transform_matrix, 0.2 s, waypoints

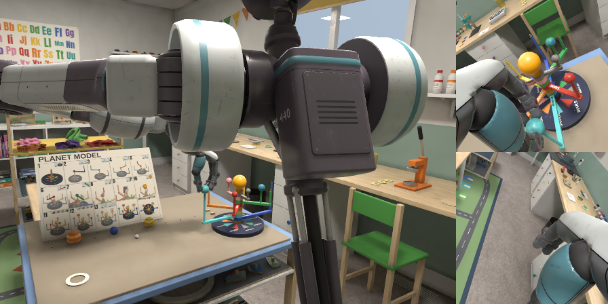R 884 -410 351, 1 0 -100, 100 0 1, 119, tips 21 -14 152, 30 130 154, 6 130 155. L 525 63 193, -1 0 -100, -50 87 1, 20, tips 21 -36 153, 34 -76 155, 9 -76 154. Camera -546 316 536, 94 -29 -20, -29 -96 3
right matrix: -0.002 1.000 0.006 0.884 1.000 0.002 0.001 -0.410 0.001 0.006 -1.000 0.351; gripper: 0.119; thumb: 0.021 -0.014 0.152; index: 0.030 0.130 0.154; middle: 0.006 0.130 0.155
left matrix: -0.866 -0.500 -0.008 0.525 -0.500 0.866 0.004 0.063 0.005 0.008 -1.000 0.193; gripper: 0.020; thumb: 0.021 -0.036 0.153; index: 0.034 -0.076 0.155; middle: 0.009 -0.076 0.154

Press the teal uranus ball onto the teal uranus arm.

right matrix: 0.000 1.000 0.001 0.885 1.000 0.000 0.000 -0.410 0.000 0.001 -1.000 0.351
left matrix: -0.861 -0.508 -0.007 0.525 -0.508 0.861 0.007 0.063 0.002 0.009 -1.000 0.191; gripper: 0.004; thumb: 0.022 -0.043 0.152; index: 0.033 -0.072 0.153; middle: 0.009 -0.074 0.154
